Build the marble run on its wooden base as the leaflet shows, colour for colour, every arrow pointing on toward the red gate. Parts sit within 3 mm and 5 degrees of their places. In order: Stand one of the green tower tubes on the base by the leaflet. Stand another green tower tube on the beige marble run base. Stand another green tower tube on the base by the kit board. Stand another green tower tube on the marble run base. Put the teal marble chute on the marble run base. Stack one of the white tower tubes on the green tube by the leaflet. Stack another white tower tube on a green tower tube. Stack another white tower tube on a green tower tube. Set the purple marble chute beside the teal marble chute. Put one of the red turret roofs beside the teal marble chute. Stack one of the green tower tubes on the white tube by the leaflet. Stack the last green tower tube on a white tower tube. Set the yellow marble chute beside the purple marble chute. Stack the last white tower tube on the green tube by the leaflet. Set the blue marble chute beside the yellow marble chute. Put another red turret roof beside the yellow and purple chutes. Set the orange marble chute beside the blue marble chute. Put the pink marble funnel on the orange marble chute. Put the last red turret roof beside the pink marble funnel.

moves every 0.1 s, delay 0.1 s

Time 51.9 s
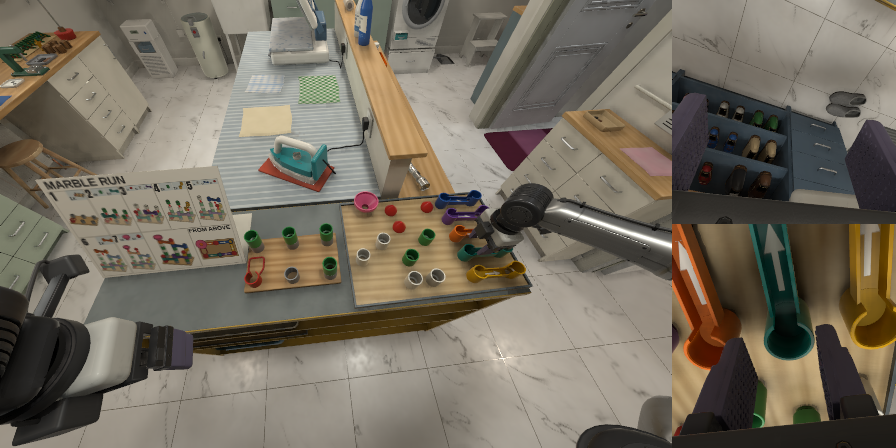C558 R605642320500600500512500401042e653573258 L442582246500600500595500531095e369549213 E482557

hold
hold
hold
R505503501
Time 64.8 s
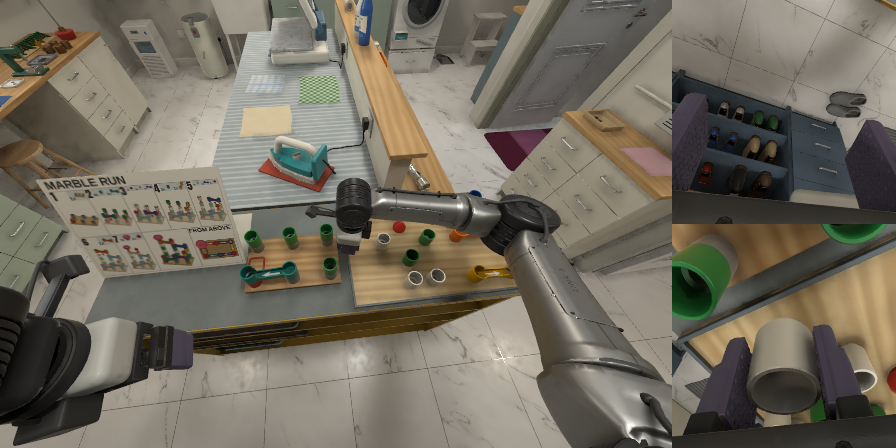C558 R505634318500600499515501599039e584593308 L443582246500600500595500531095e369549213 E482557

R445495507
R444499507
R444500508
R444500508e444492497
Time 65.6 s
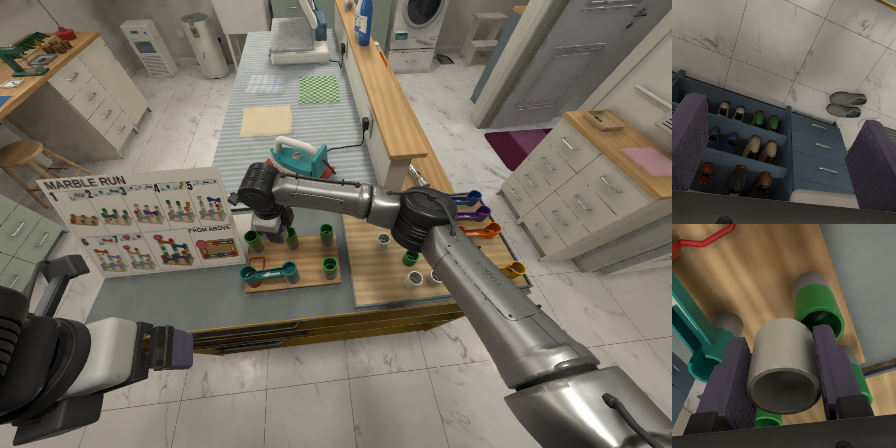C558 R457631324500600499515501599039e533588304 L442582246500600500595500531095e369549213 E482557

R455500506
R468500505
R481500504
R492500503
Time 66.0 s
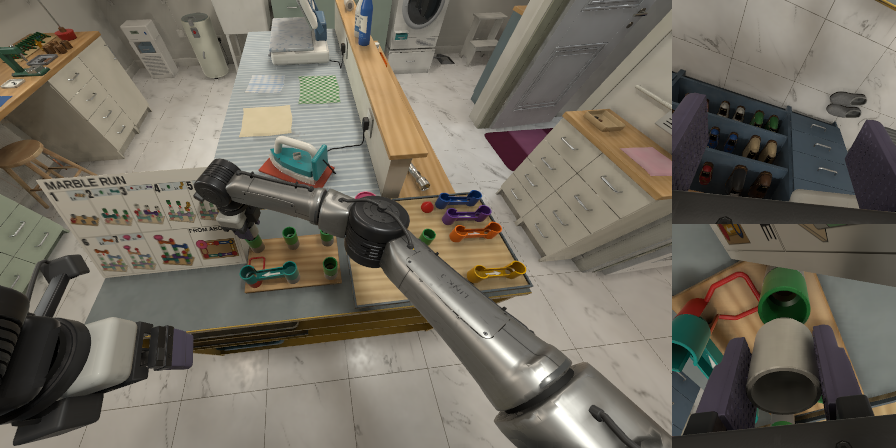C558 R440631326500600499515501599039e515585296 L442582246500600500595500532095e369549213 E482557

hold
hold
R500501500
hold
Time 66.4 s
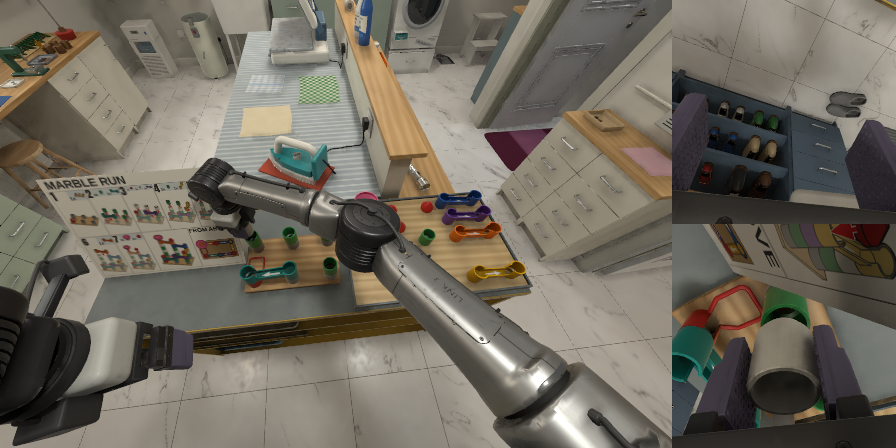C558 R439631326500600500515500599039e515585295 L442582246500600500595500531095e369549213 E482557

R500500500
R501501501
R502505500
R503510500
R502511500
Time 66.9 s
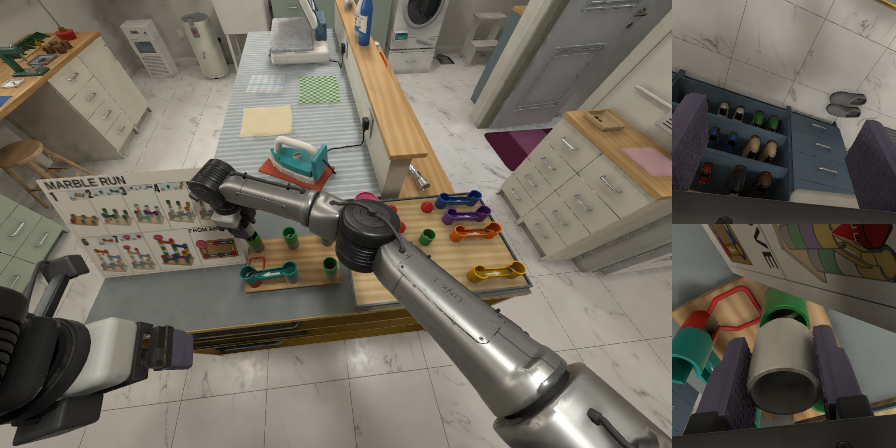C558 R439633326500600500515500599039e515586295 L442582246500600500595500531095e369549213 E482557

R501510499
R500509499
R500508500
R500505500
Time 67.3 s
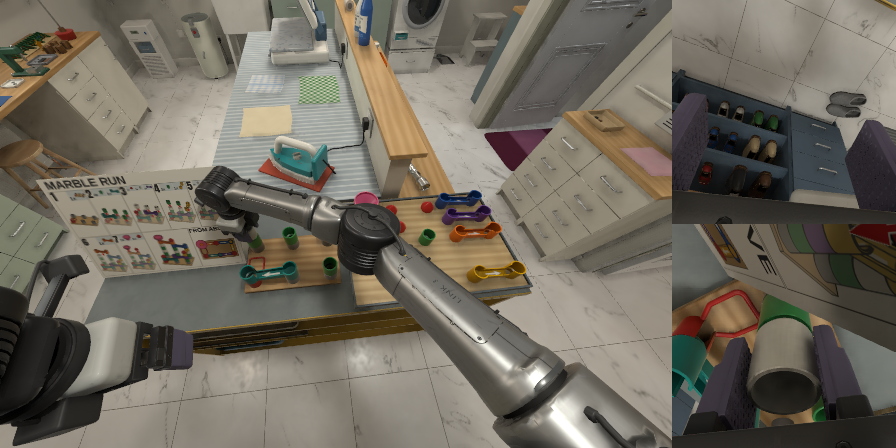C558 R440637326500600499515501599039e515588295 L442582246500600500595500532095e369549213 E482557

hold
R500502500
hold
hold
R500500500
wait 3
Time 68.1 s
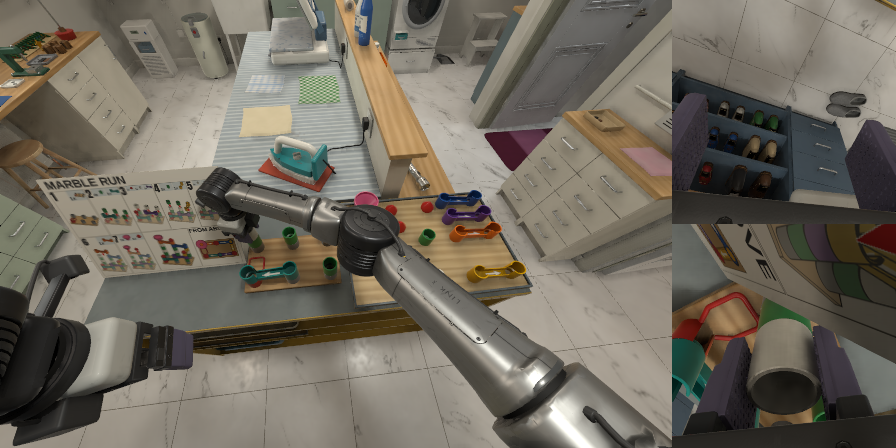C558 R440638326500600500515500599039e515588295 L442582246500600500595500531095e369550213 E482557

R500500500500500500513
hold
hold
hold
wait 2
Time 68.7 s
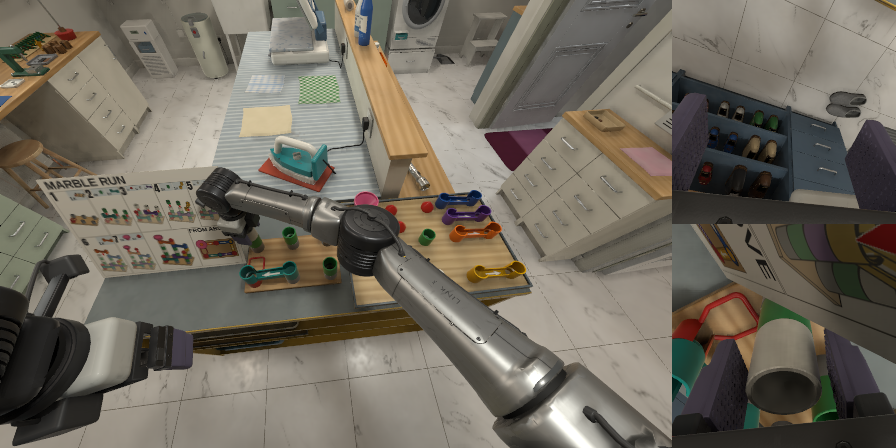C558 R440638326500600500515500599052e515588295 L442582246500600500595500531095e369549213 E482557

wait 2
R500493500
R500485500
R501472501
R505464500
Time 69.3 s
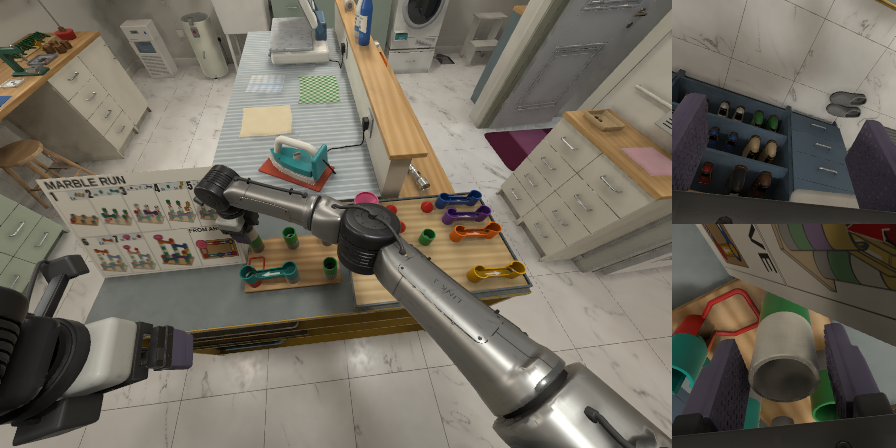C558 R440633326500600500515500599052e516585296 L442582246500600500595500531095e369549213 E482557

R519472500
R534488501
R545502501e549509522
R550510501
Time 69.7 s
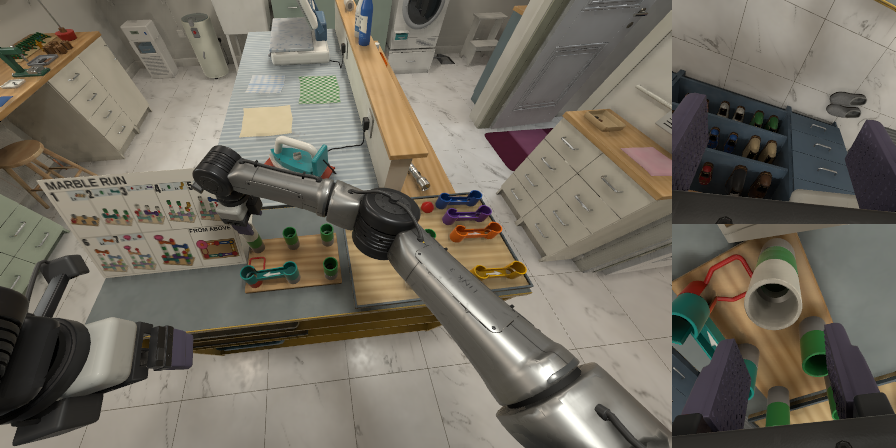C558 R450623326500600500515500599052e531585304 L442582246500600500595500531095e369550213 E482557

R552513501
R552513501
R552513501
R553513501
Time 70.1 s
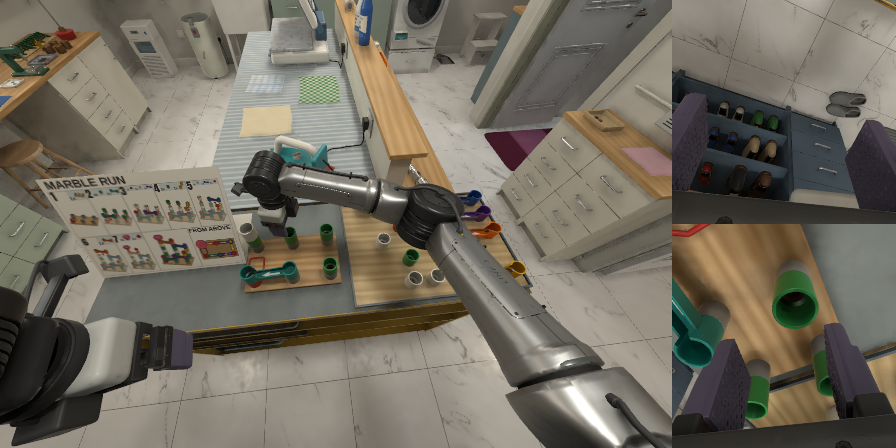C558 R472628327500600500515500599052e554591309 L442582246500600500595500531095e369549213 E482557

R553513501e553507501
R552513501
R552512501
R552513500
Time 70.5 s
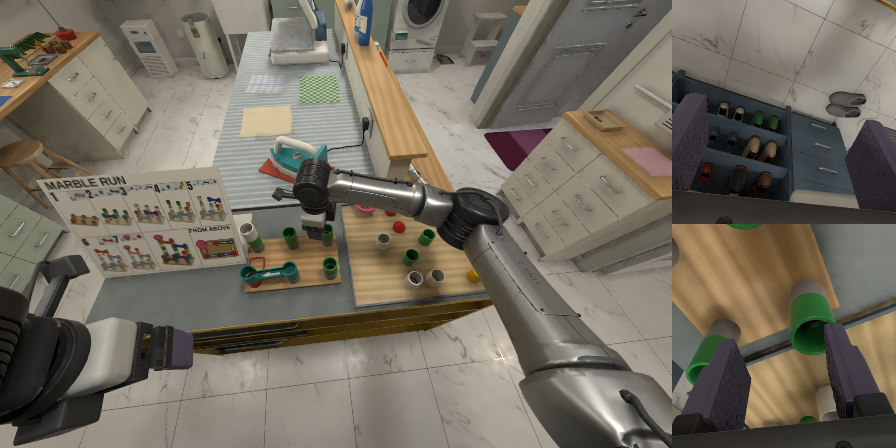C558 R495633328500600500515500599052e577594309 L442582246500600500595500531095e369550213 E482557

R551512501
R551512501
R551511501
R551512501
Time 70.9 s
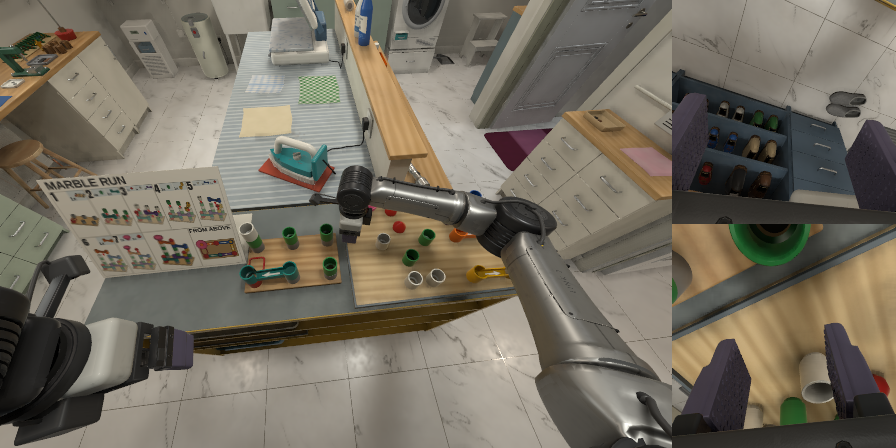C558 R517639328500600500515500599052e598596303 L442582246500600500595500531095e369550213 E482557

R546510501e540495484
R539509500
R527506501
R516504500
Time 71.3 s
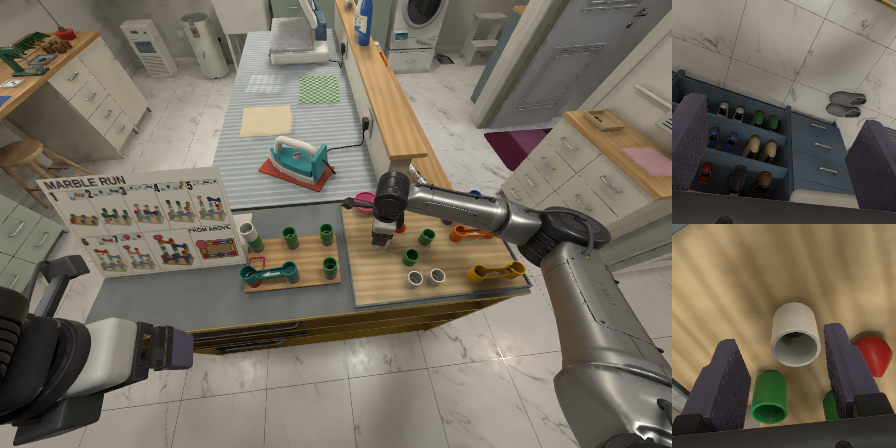C558 R536643328500600500515500599052e613594297 L443582246500600500595500531095e369550213 E482557

R507502500
hold
hold
hold
R498507501
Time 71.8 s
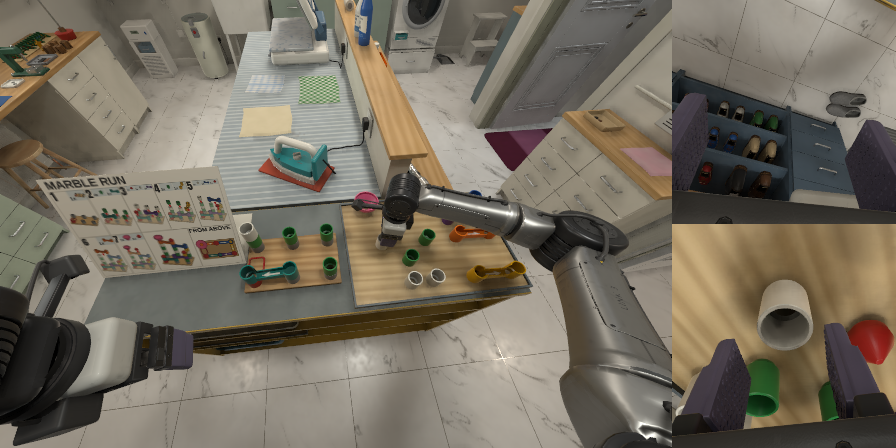C558 R539643328500600500515500599052e614594296 L442582246500600500595500532095e369550213 E482557

R496515502
R496523501
R498526501501500500480
R500522500
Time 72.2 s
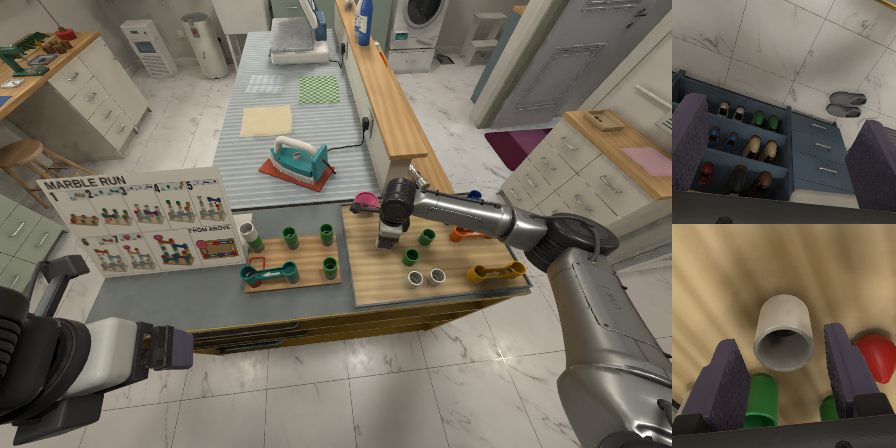C558 R538651329500600500515500599052e612598296 L442582246500600500595500531095e369550213 E482557

R500514500
R500507500
hold
R500501500500500500490
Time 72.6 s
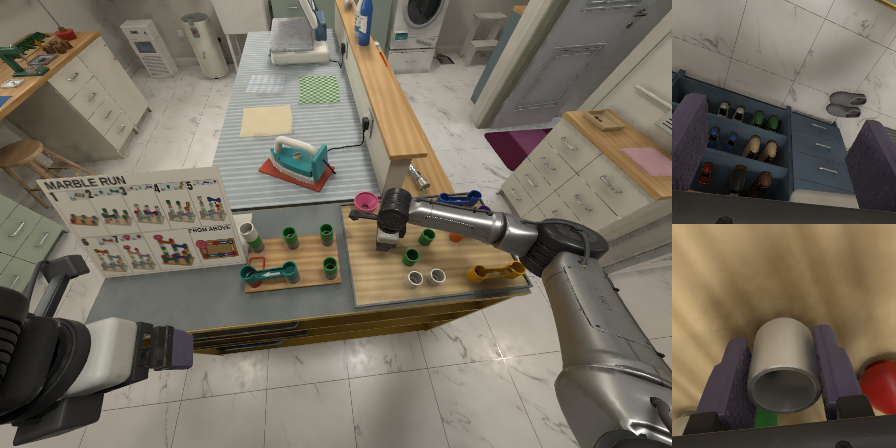C558 R538656329500600500515500599039e612600296 L442582246500600500595500531095e369550213 E482557

R500501500500500500490
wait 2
R500494500
R499485500
R495472501
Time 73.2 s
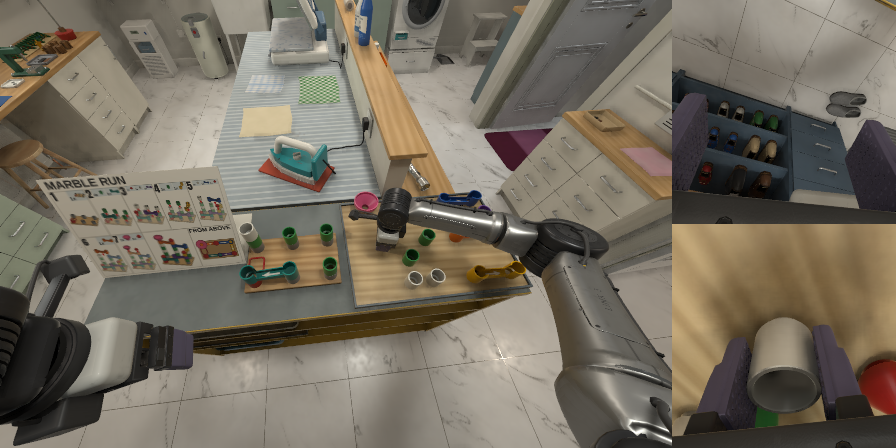C558 R538654329500600500515500599039e612598296 L442582246500600500595500531095e369550213 E482557

R490465501
R483465500
R478470500e483488513
R471476500
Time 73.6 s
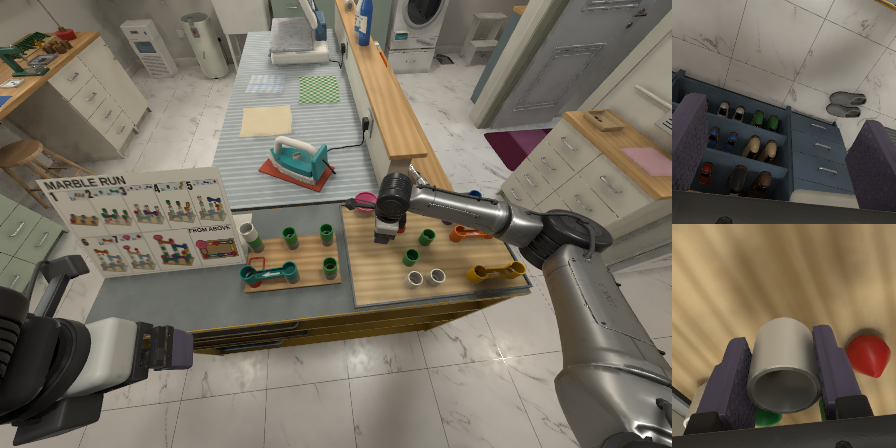C558 R532640329500600500515500599039e607594300 L442582246500600500595500532095e369550213 E482557

R465480501
R458486500
R453491500
R450496500
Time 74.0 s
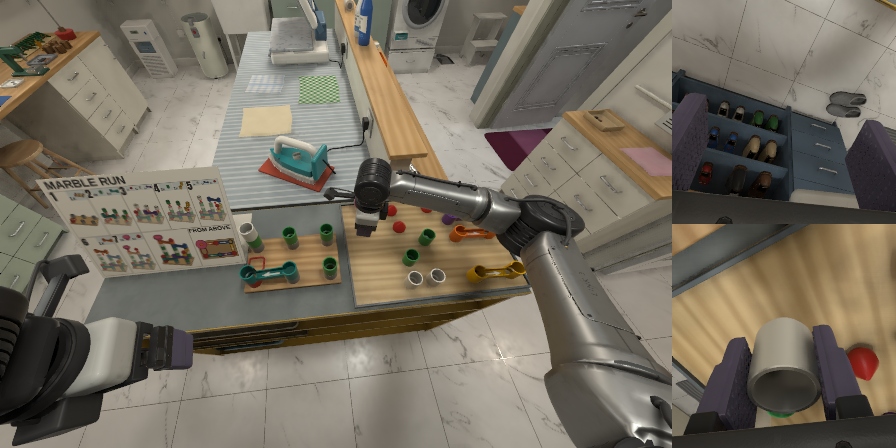C558 R516632329500600500515500599039e591593307 L442582246500600500595500531095e369549213 E482557

R449499501
R449499501
R448499500
R448500500e451496502
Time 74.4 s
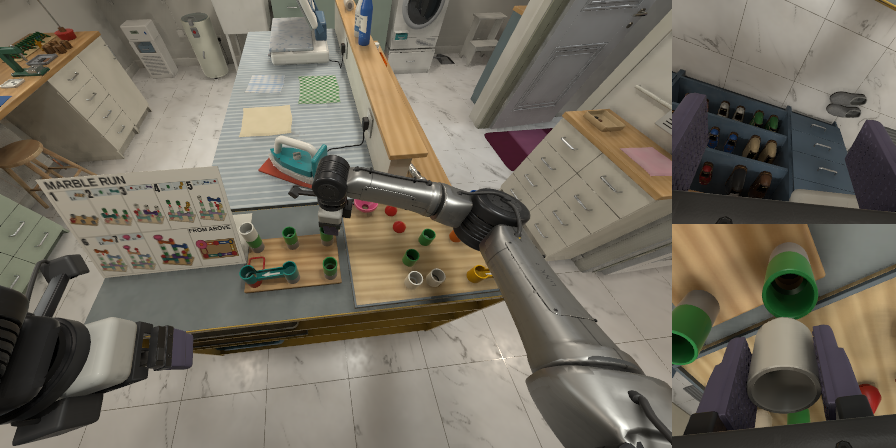C558 R494631329500600500515500599039e569593310 L442582246500600500595500531095e369549213 E482557

R449500500e450494500
R454499501
R460499500
R472499500
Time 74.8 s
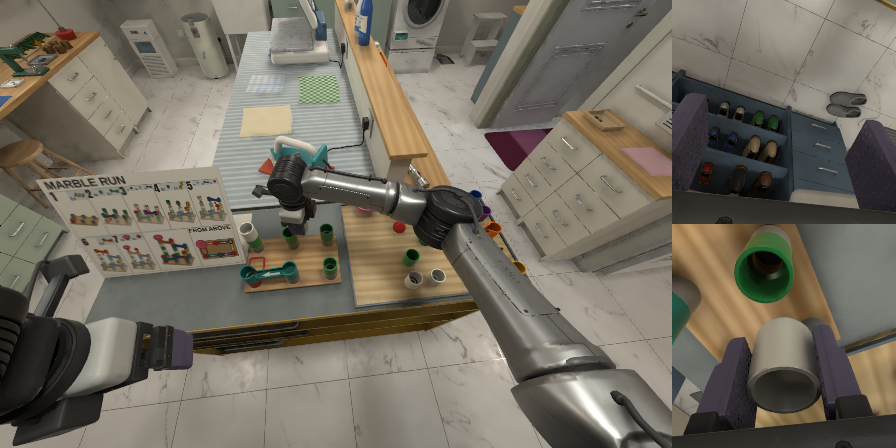C558 R472631329500600500515500599039e549591309 L442582246500600500595500531095e369549213 E482557

R484500501
R494500501
hold
R500500500
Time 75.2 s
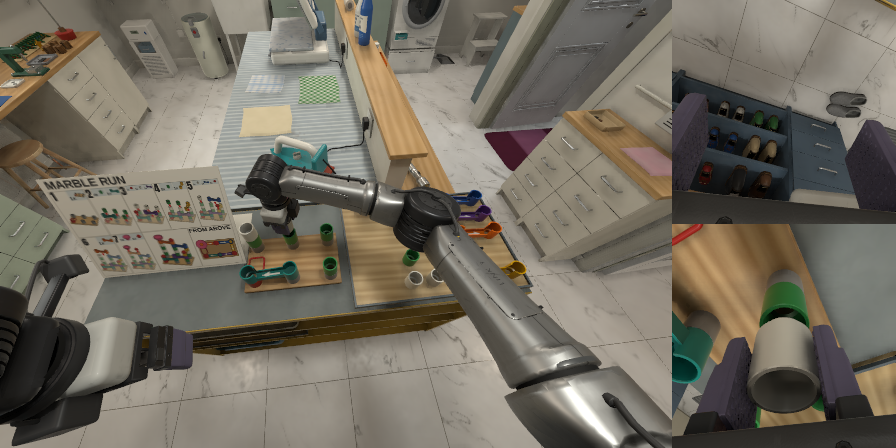C558 R466631329500600500515500599039e545590308 L442582246500600500595500531095e369549213 E482557

hold
hold
R502505500
R503510499
R502512499
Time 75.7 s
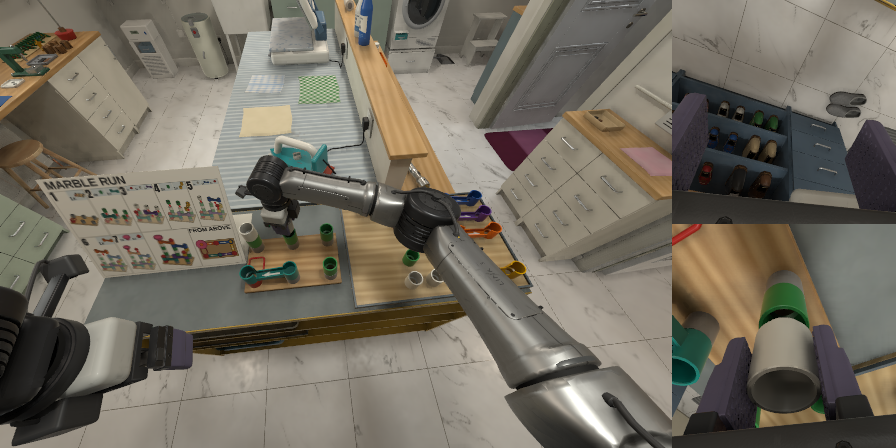C558 R467633329500600500515500599039e545592307 L442582246500600500595500531095e369549213 E482557

R501510500
R500509500
R500508500
R500505500
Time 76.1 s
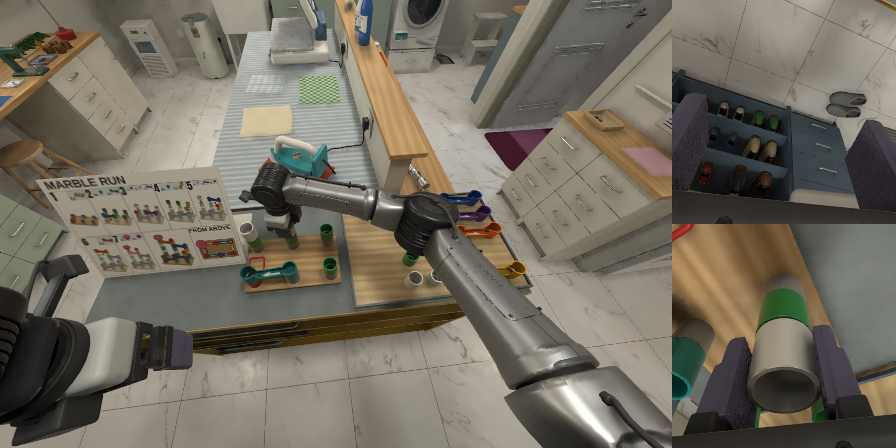C558 R467637329500600500515500599039e546594307 L442582246500600500595500532095e369549213 E482557

hold
hold
R500500500
hold
hold
hold
R500500500500500500513
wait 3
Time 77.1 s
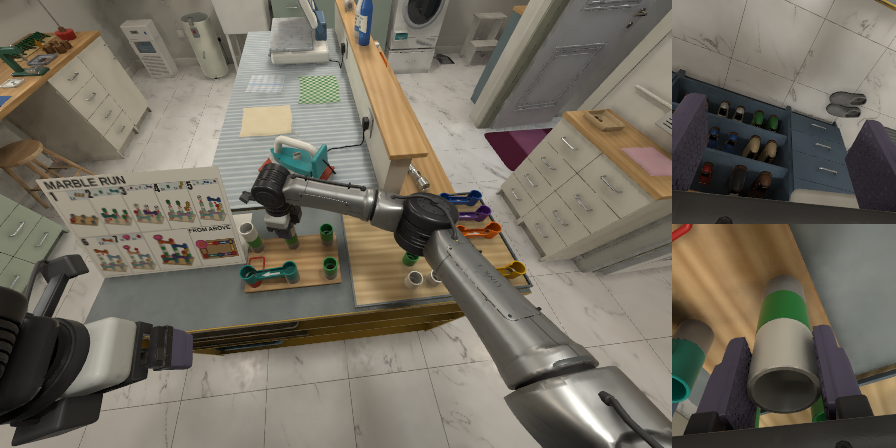C558 R467637329500600500515500599044e545594307 L442582246500600500595500531095e369549213 E482557

hold
hold
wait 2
R501493499
R503486499
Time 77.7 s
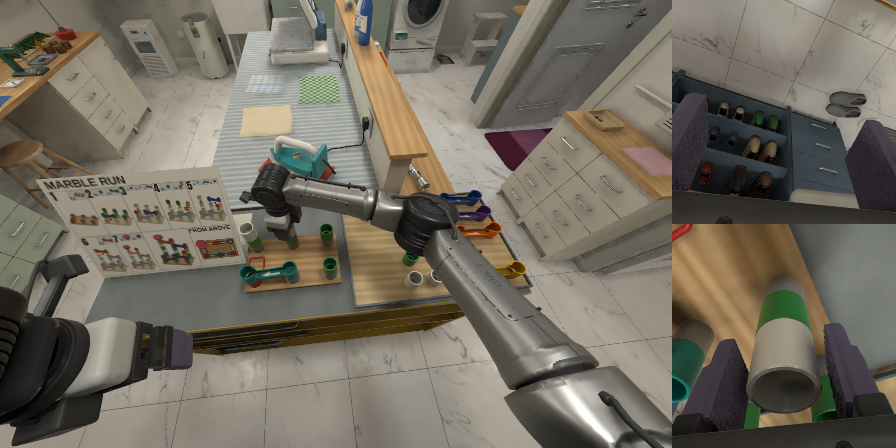C558 R467637329500600500515500599052e546593307 L442582246500600500595500531095e369549213 E482557

R510479497
R519476494
R531483490
R540494486
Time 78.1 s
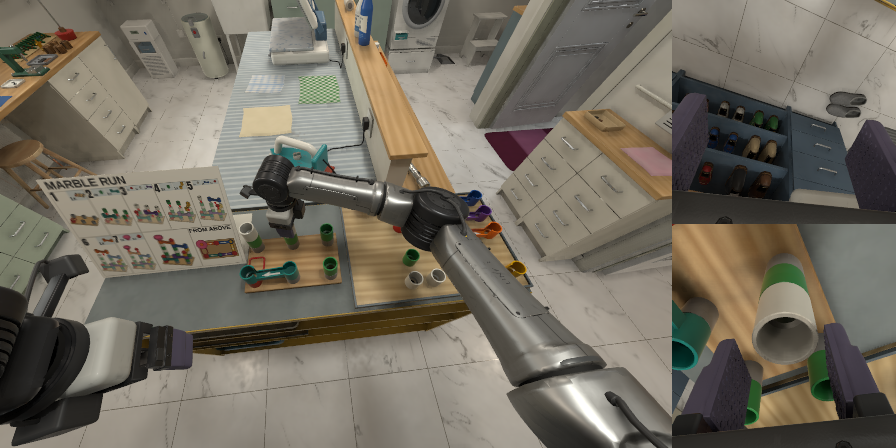C558 R473628327500600500515500599052e555591309 L442582246500600500595500531095e369549213 E482557

R546505483
R549509483
R550511483
R550511482e553506492
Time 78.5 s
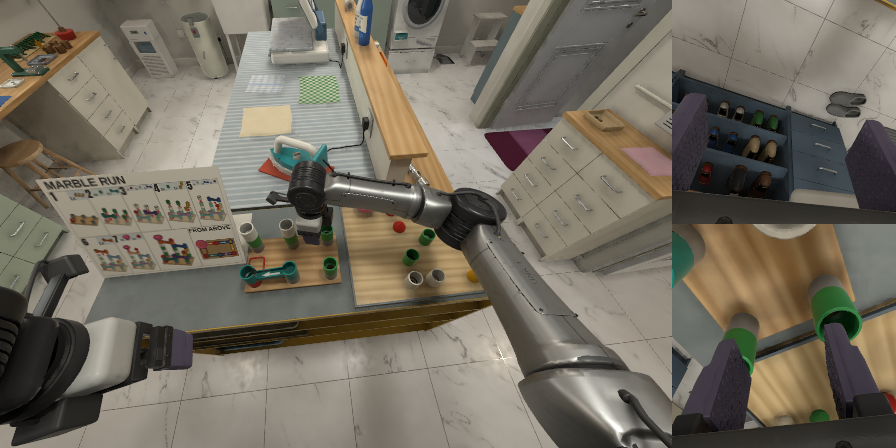C558 R493629320500600501515499599052e576595309 L442582246500600500595500531095e369549213 E482557

R550512482e551503490
R550512482
R550511483
R550511483
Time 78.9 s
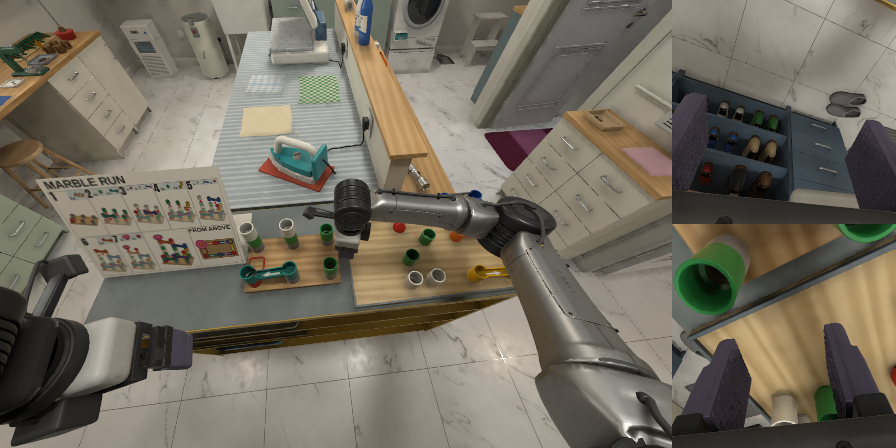C558 R515634313500600501515500599052e598596303 L442581246500600500595500531095e369549213 E482557

R550511483
R550511482
R549511482
R548510483
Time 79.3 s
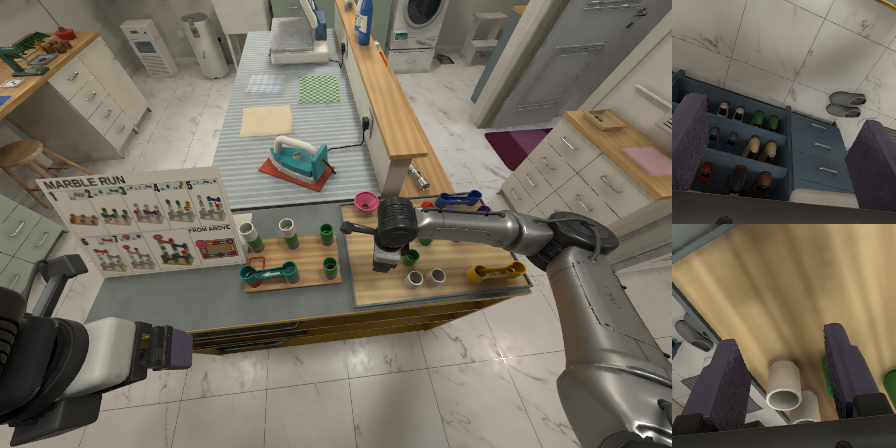C558 R536639305500600500515500599052e620595292 L442581246500600500595500531095e369549213 E482557

R544509485
R538508487
R527506490
R516503494
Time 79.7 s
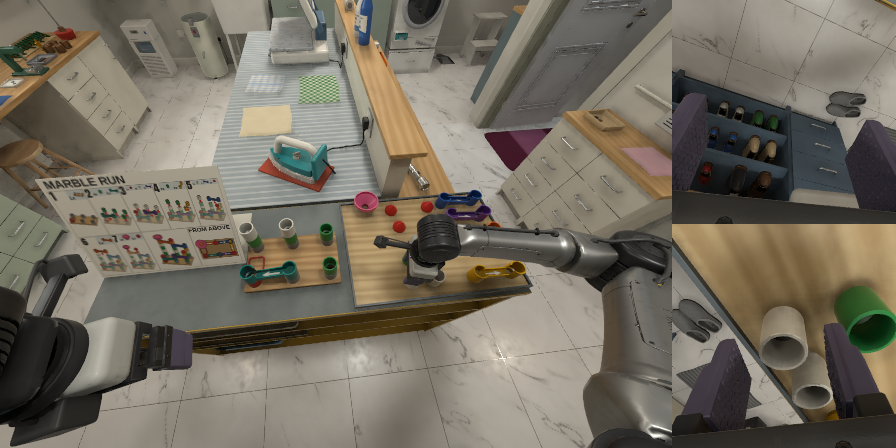C558 R555643299500600500515500599052e635590280 L442581246500600500595500531095e369549213 E482557

R507501498
hold
R500500500
hold
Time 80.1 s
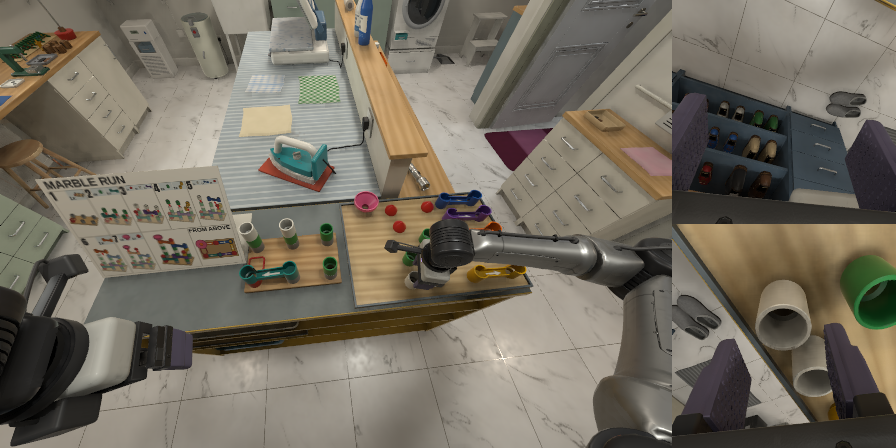C558 R557643298500600500515500599052e637589279 L442581246500600500595500532095e369549213 E482557

hold
R498508501
R495516501
R496523501
R498526501500500500480
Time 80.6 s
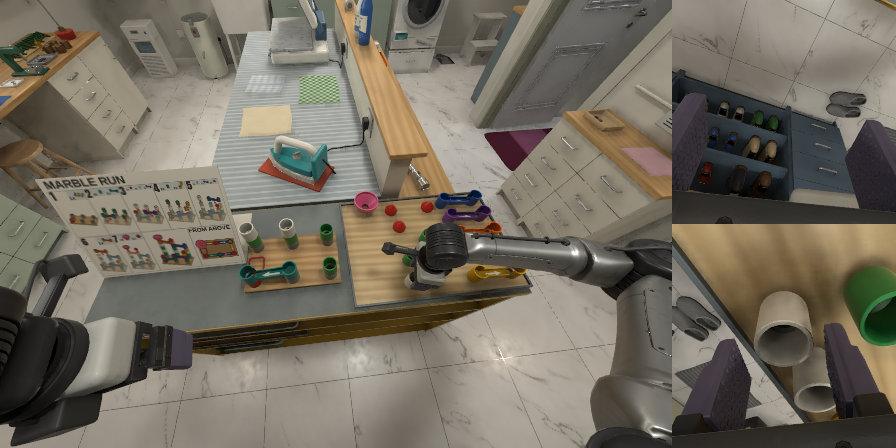C558 R556649298500600500515500599052e635592280 L442581246500600500595500531095e369549213 E482557

R500522500
R500514500
R500506500
hold
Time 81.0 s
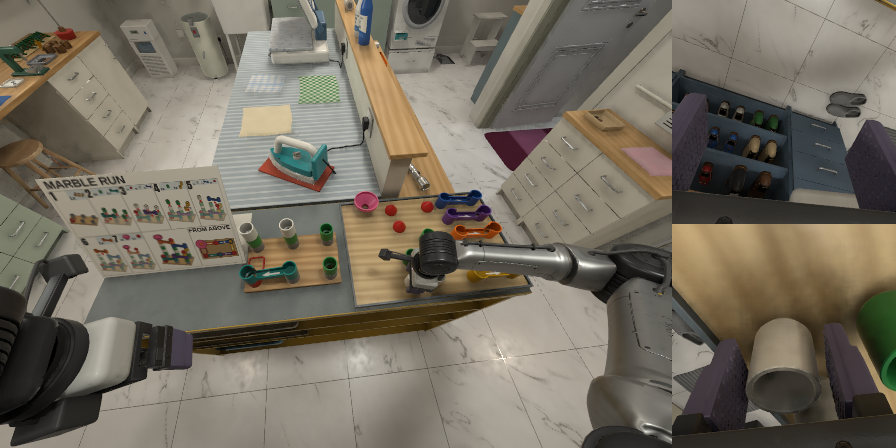C558 R556656298500600500515500599042e634595279 L442581246500600500595500531095e369549213 E482557

R500500500
R500500500500500500490
R500500500500500500490e499496502
R500500500500500500490
